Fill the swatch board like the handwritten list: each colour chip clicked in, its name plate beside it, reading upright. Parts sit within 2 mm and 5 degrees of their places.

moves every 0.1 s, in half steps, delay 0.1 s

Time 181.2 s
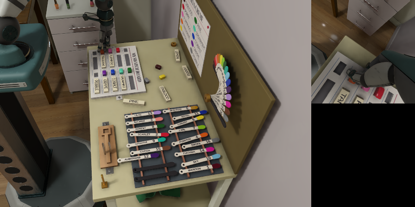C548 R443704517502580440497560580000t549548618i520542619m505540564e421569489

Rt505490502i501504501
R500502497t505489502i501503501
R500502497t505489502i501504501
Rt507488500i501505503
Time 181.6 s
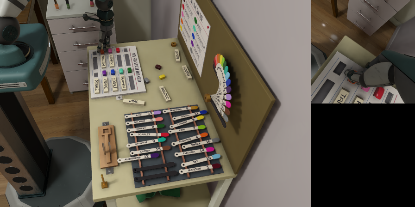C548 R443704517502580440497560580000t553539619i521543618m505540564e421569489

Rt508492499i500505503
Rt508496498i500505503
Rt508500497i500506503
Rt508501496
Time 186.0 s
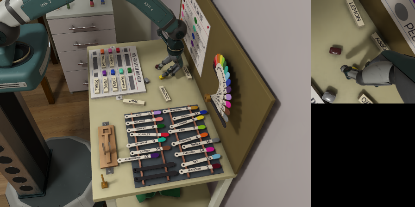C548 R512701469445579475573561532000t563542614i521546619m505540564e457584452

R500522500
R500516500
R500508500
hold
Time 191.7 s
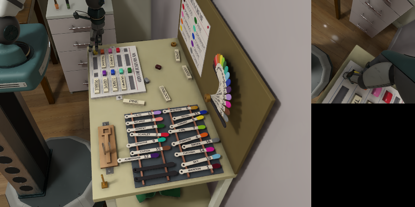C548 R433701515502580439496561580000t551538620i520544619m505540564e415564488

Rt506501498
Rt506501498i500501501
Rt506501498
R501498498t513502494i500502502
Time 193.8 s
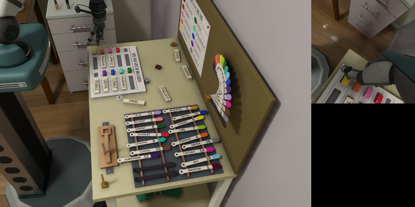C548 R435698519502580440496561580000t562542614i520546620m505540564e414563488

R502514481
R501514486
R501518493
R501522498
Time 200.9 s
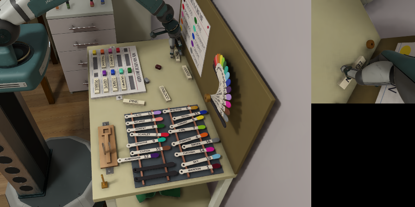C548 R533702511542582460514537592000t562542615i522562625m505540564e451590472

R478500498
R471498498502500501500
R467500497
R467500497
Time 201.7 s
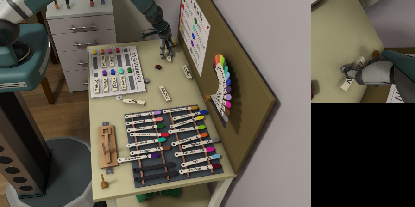C548 R520702509541582461514536592000t562542615i521562625m505540564e447581472

R476498499
R484498498
R496490499
R504482501498500503500
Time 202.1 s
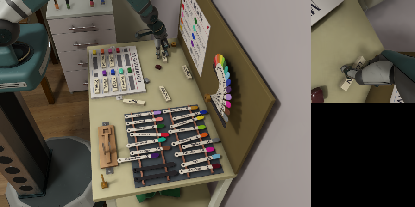C548 R517701509541583462513536592000t562542615i521562625m505540564e445579472

R506480502492500514500
R508484503485500526500
R508490506476500540500
R509494507471500546500
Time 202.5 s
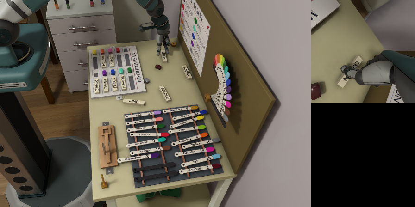C548 R518697509527584453506547588000t562542615i521562625m505540564e447583473

R509498507474500543500
R505500504478502534500
R502498501487502520500
hold
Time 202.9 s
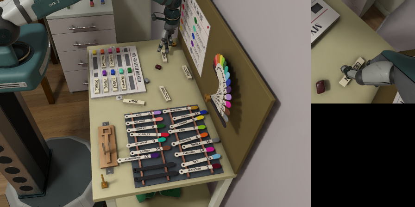C548 R518697510507580441493560580000t562542615i521562625m505540564e452598476

R501498498499500502500
hold
hold
R502500501500510500500
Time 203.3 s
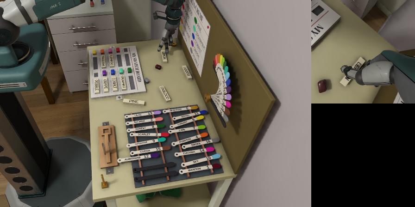C548 R518697510505580440492560579000t562542615i521562625m505540564e452601476

R502500501500520500500
R503500502500524500500
R503500502501522498500
R502500501501514498500
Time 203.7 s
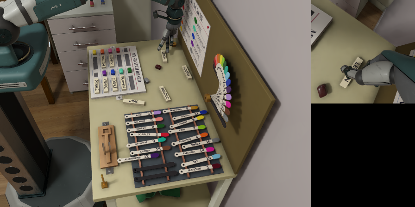C548 R518697511496580440505560580000t562542615i521562625m505540564e453603476

R500500500500506500500
hold
hold
Ri500494500
Ri499485495
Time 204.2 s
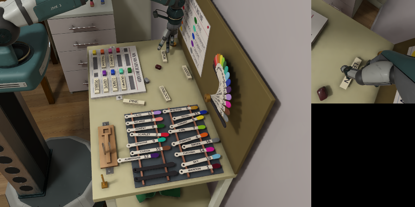C548 R518697511495580440507560579000t562542615i522562626m505540564e453603476

Ri499484494
hold
hold
hold
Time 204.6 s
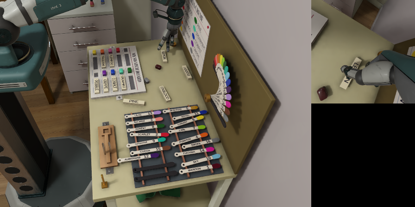C548 R518697511495580440507560579000t562542615i521545620m505540564e453603476

hold
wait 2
R500516500500490500500
R500534500500484500500
R500540500500488500500
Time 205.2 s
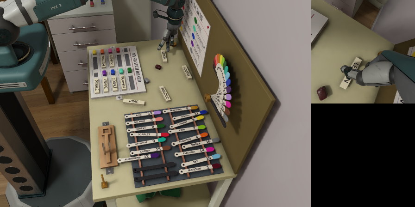C548 R518699511497580440503560580000t562542615i521545620m505540564e453606477

R502532501
R500524500
R500516500
hold
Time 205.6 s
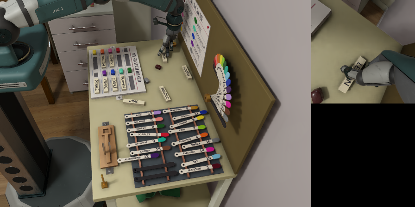C548 R519706511499580440500560580000t562542615i521545620m505540564e454610477

hold
hold
Rt491509500
hold
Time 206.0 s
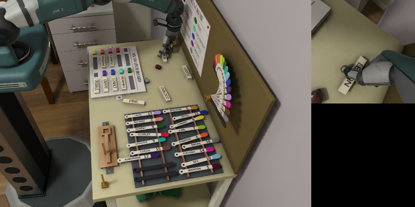C548 R519706511499580440501560580000t562542615i521545620m505540564e454610477

Rt492509500
Rt492507500
Rt492507500
Ri500500499
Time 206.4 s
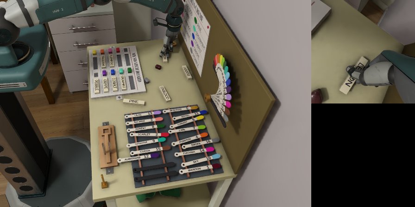C548 R519706511499580440501560580000t552551615i521545620m505540564e454610477

Rt493506500i500501500
Rt493504501
Rt493501502
Rt494498502i500499499
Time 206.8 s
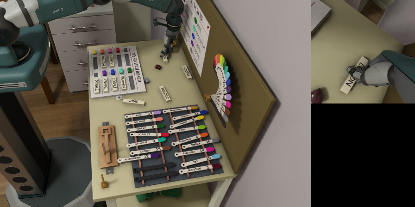C548 R519706511499580440501560580000t551552616i520546620m505540564e454610477

hold
hold
R500492500
R498480499
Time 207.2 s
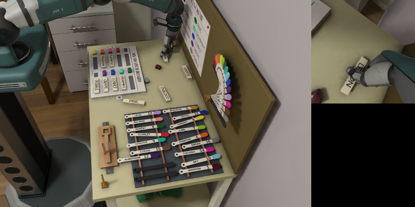C548 R519705511499580440501560580000t551550616i520545619m505540564e454610477

R492468497
R482460496
R462464493500498500500
R437474489
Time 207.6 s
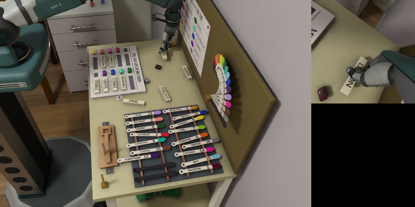C548 R515698510500580440500560580000t551550616i520545619m505540564e451598477

R411484483500498500500
R392492479500498500500
R383498477499496502500
R381500477
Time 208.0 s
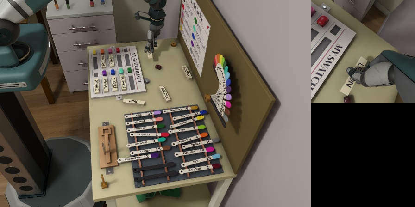C548 R494696506502580440499560580000t551550616i520545619m505540564e443579476

R381502477499498502500
R379502476499498502500
R379500476499496502500
R381500477
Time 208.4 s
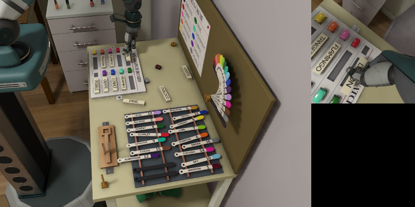C548 R472697502502580440497560580000t551550616i520545619m505540564e435569476

R383500477499498502500
R388500478499498502500
R404500480
R423500485500498500500
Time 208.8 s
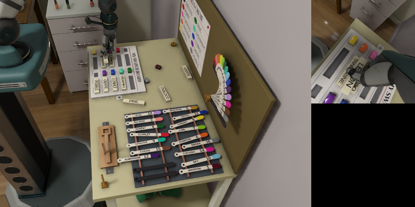C548 R447697497504580440495560580000t551550616i520545619m505540564e424560476

R450510489
R472518493
R490522497
R497520500
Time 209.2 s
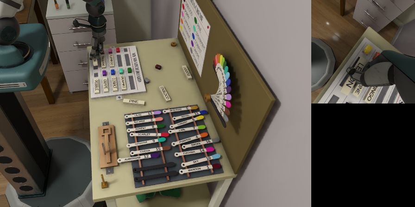C548 R438700495504580440495560580000t551550616i520545619m505540564e420558479

R500512500
R500506500
hold
hold
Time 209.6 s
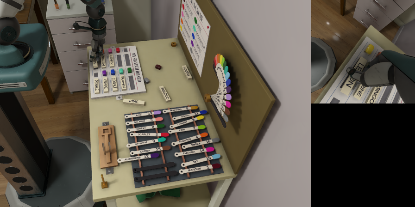C548 R438701495504580440495560580000t551550616i520545619m505540564e420560480

R502504501500504500500
R502508504500506500500
R500510503
R500508500500502500500
